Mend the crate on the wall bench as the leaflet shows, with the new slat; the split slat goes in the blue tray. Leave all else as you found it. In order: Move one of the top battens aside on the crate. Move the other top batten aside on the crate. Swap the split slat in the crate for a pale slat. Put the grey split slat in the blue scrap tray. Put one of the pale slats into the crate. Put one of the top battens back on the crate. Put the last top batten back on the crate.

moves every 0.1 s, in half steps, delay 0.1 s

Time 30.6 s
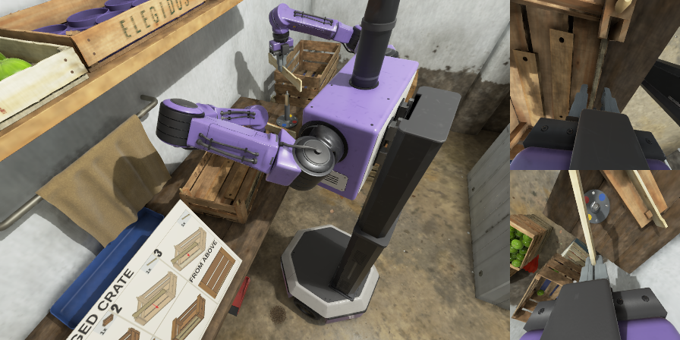C548 R518638529500600500407500462006e597607516 L488680420500600500595500469028e452579360

L501548498
L500526500
hold
L501502498500500500472
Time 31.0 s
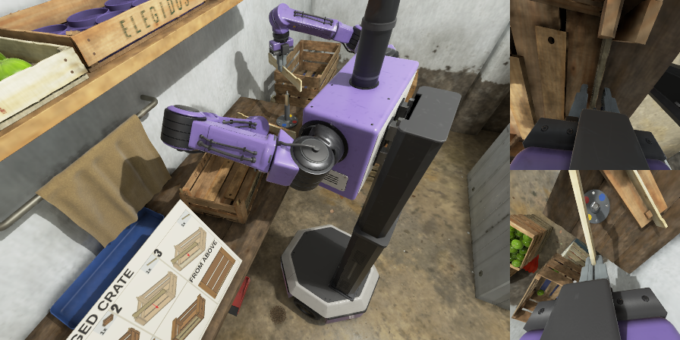C548 R518638529500600499407500462006e597607516 L488689420500600500595500469028e451585363

hold
hold
L500500500
hold
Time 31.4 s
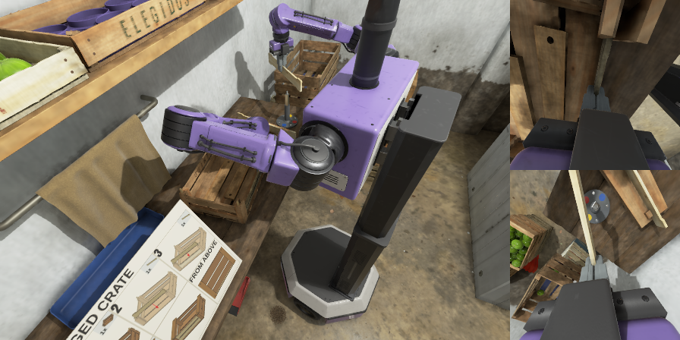C548 R518638529500600499407500462006e597607516 L488689420500600500595500469006e451585363

hold
L500474500
L500446500
L500420500e506452470
L500408500e508448464
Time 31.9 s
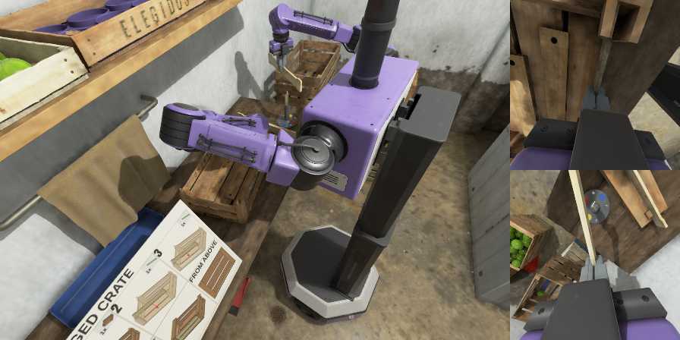C548 R518638529500600499407500462006e597607516 L488684420500600500595500469006e451583362

L503404499e511450463
L500402500e513450462
L501402498e515450463
L496402498e516454461
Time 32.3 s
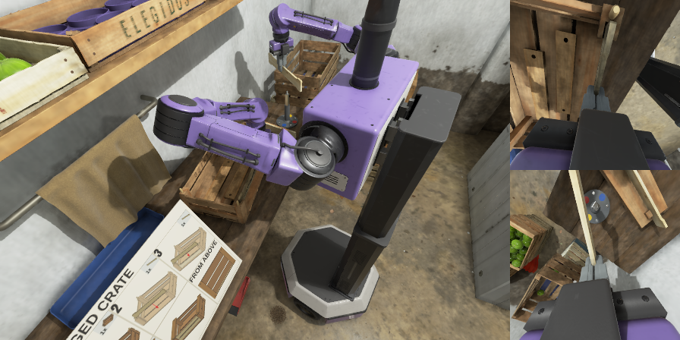C548 R518638529500600499407500462006e597607516 L488667420500600500595500469006e454572354

L486404492e514460452
L467412484e509470437
L434436471500502500500e501492420
L403464458e494514409
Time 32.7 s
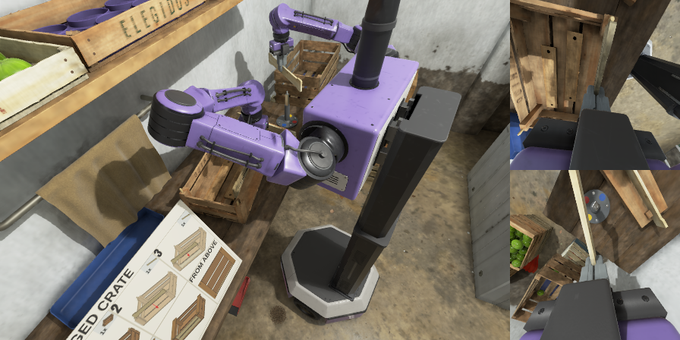C548 R518638529500600499407500462006e597607516 L485654419500600500595500469006e455568348

L381488448500504500500e491534401
L372498443e494542404
L370502438499504502500e499544409
L372504434e503544415
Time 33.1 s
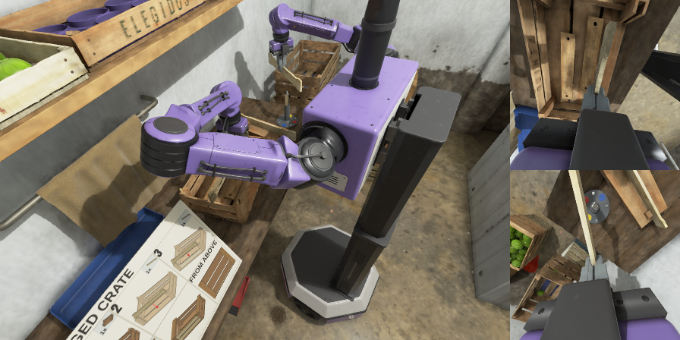C548 R518638529500600499407500462006e597607516 L467651411501600501595500467006e454571333

L373504430499504502500e507544421
L376504427e511544427
L378504424497504501500e512542434
L379506422e514540441
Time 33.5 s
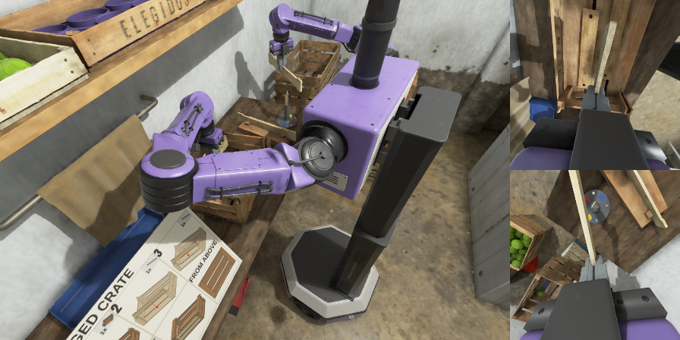C548 R518638529500600499407500462006e597607516 L447651400501600501594500465006e455578319

L380508418497504501500
L381510416
L384514413499504502500
L385518411
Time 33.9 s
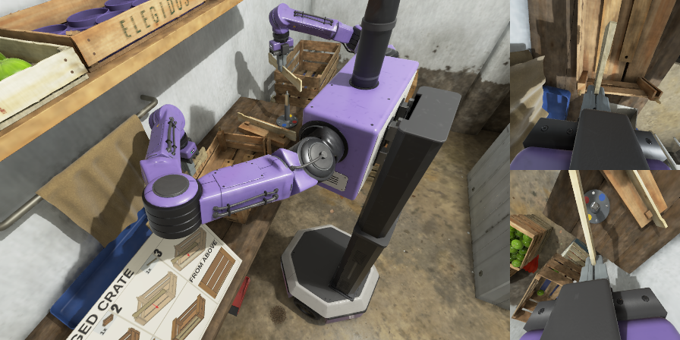C548 R518638529500600499407500462006e597607516 L429652387501600501593499463006e458585310

L390526411499504502500
L391534412
L396546411499504502500
L399554410e497526497
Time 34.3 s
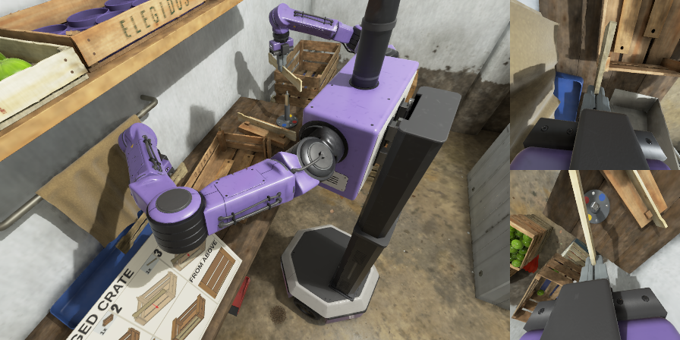C548 R518638529500600500407500462006e597607516 L411656373501600501592499461006e459589305

L400560411e495526502
L402562412498502504500
L405566411498504504500
L408566414
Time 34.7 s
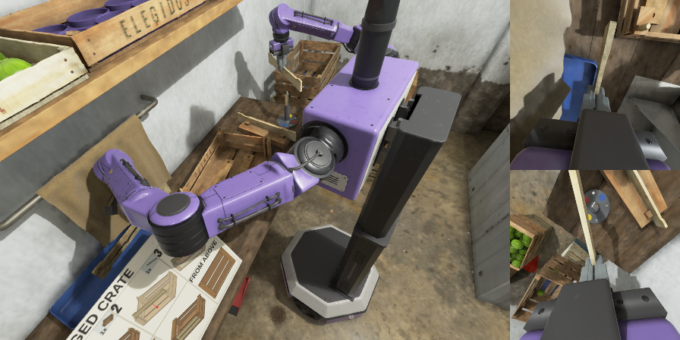C548 R518638529500600500407500462006e597607516 L396666359501600501592500460006e459593305

L416564420
L429556432499502502500
L452538454
L473520476
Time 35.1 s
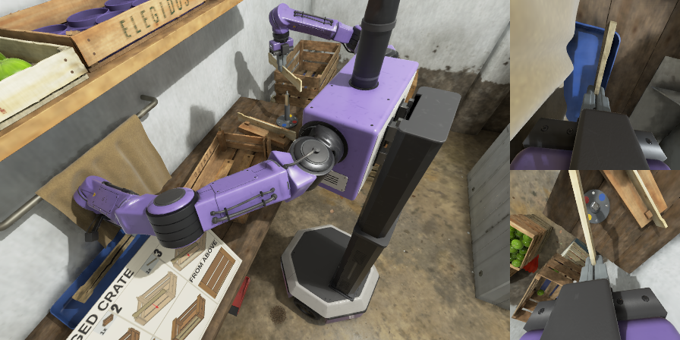C548 R518638529500600500407500462006e597607516 L383676346501600501591500458006e455595310

hold
hold
hold
hold
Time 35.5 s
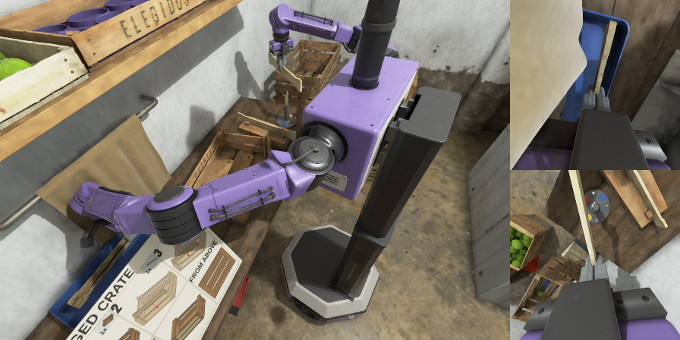C548 R518638529500600500407500462006e597607516 L381677344500600501591500458006e454596312

hold
hold
hold
hold
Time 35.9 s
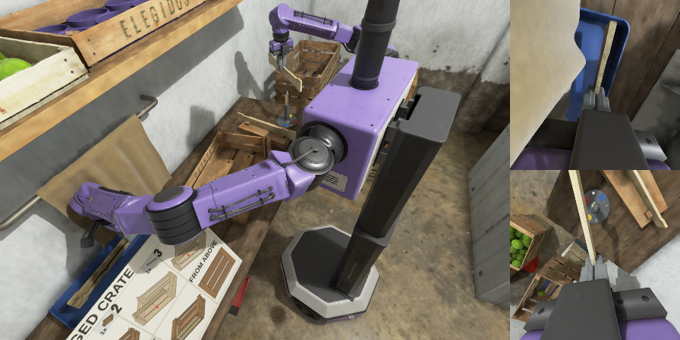C548 R518638529500600500407500462006e597607516 L381677344500600501591500458006e454596313

hold
hold
hold
hold
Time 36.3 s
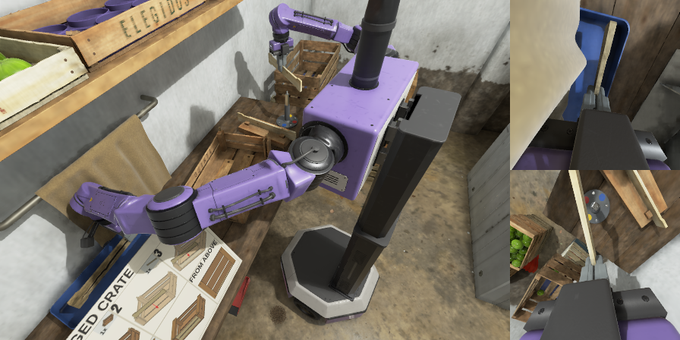C548 R518638529500600500407500462006e597607516 L381677344500600501591500458006e454596313

hold
hold
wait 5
L500500500e497488507
Le497478512
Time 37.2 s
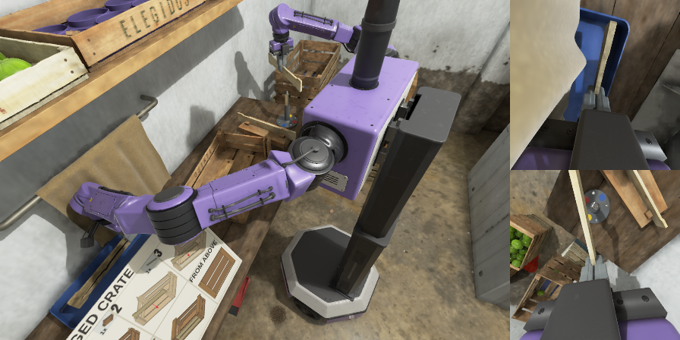C548 R518638529500600500407500462006e597607516 L381677344500600501591500458006e454596313

L500500500e494468519
Le495464522
Le493462527
Le496464526
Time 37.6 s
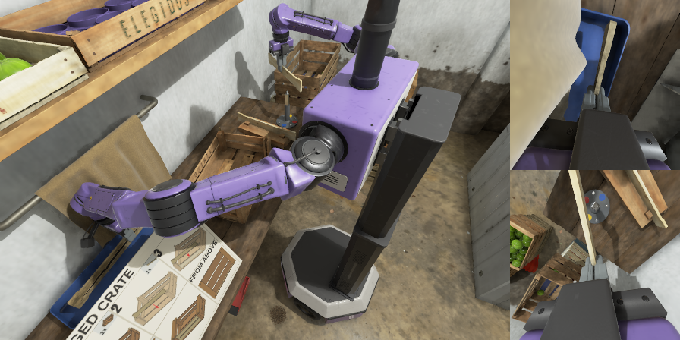C548 R518638529500600500407500462006e597607516 L381677344500600501591500458006e454592315

Le496468526
hold
hold
hold
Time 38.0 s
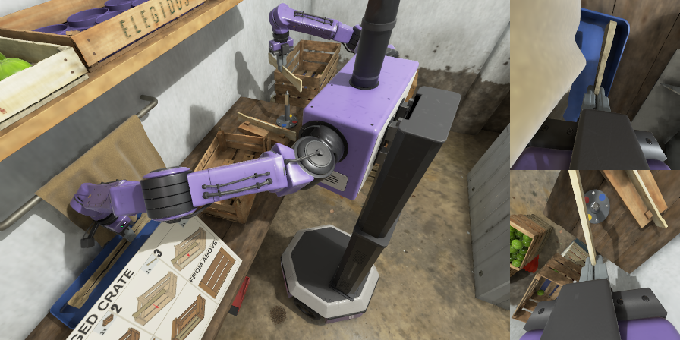C548 R518638529500600499407500462006e597607516 L381677344500600501591500458006e453587319

hold
L497520501497500501500
L495542502
L495556502497502501500
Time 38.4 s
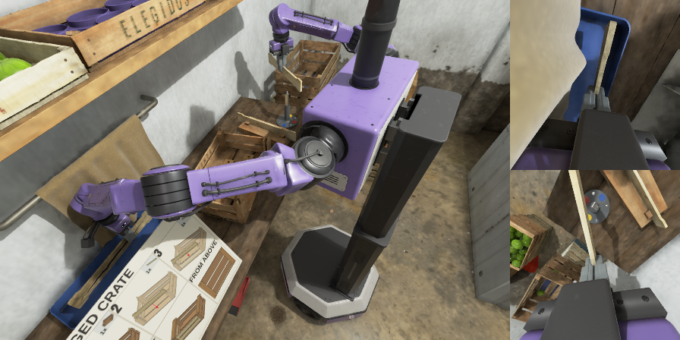C548 R518638529500600500407500462006e597607516 L380678344500600500591500458006e453587319

L495556502
L497548503
L498538499
L500524500500500500500
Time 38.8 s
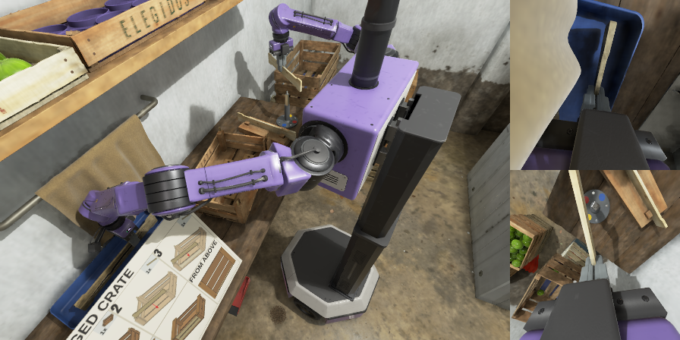C548 R518638529500600500407500462006e597607516 L380688345500600499591500457006e450592324

hold
hold
L500500500
hold
hold
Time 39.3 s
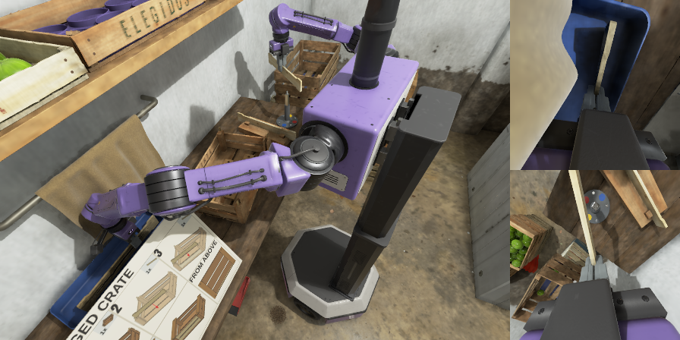C548 R518638529500600499407500462006e597607516 L380690345500600499590500457006e450593325

hold
hold
L500500500500500500522
hold
hold
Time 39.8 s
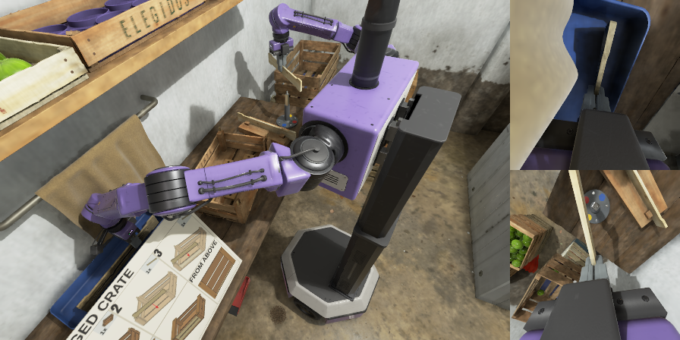C548 R518638529500600499407500462006e597607516 L380690345500600499590500457013e450593325

hold
L500496500
L500472500
L502444501
L512416507500498500500
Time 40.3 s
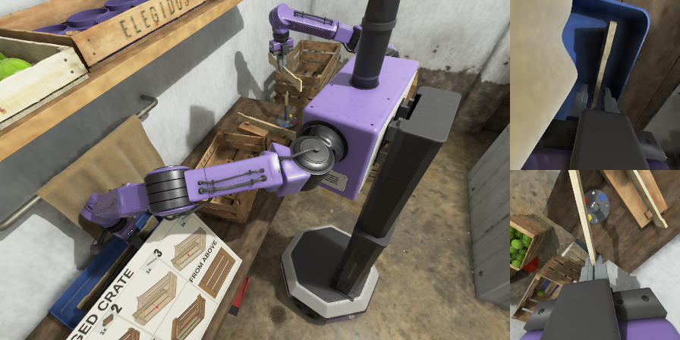C548 R518638529500600499407500462006e597607516 L380689345500600499590500457028e450593324

L527406518500496500500
L553408535500494500500
L577418554500492500500
L594428565498488499500e539434462
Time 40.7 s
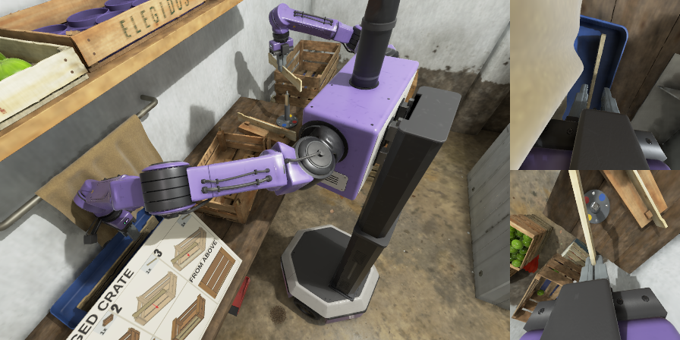C548 R518638529500600499407500462006e597607516 L384674348499600500591501459028e455581317

L605434570499486497500
L612442570499484497500
L617450568501482498500
L623464564501480498500
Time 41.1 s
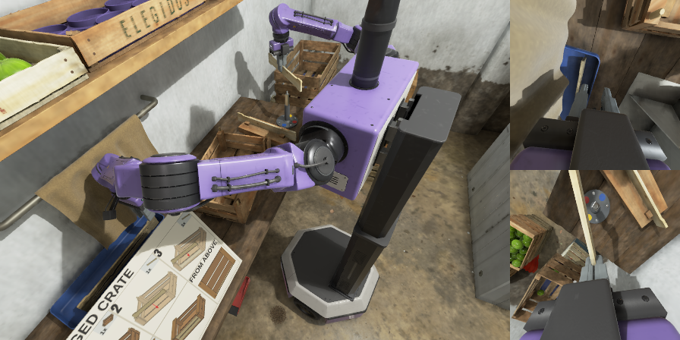C548 R518638529500600499407500462006e597607516 L400663360499600499594501466028e462571313

L626474561501476498500e536444497
L632484559499474497500e533446505
L632490557499472497500
L633494555499472497500
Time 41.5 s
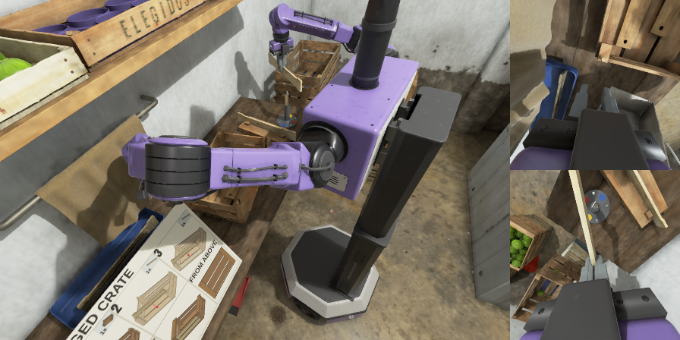C548 R518638529500600499407500462006e597607516 L418659369499600500597501477028e466564313

L634496553501472498500
L635498556501470498500
L633498561501470498500e528448553
L626498572501468498500e521452569
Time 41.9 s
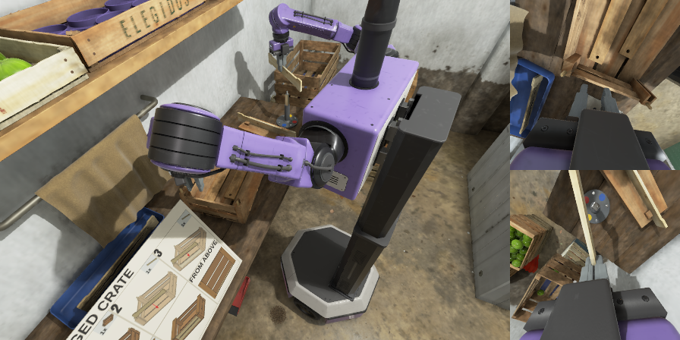C548 R518638529500600500407500462006e597607516 L441658379499600499600501495028e472551321

L618498581501468498500
L606498594501468498500
L598498603501466498500
L587500614501466498500
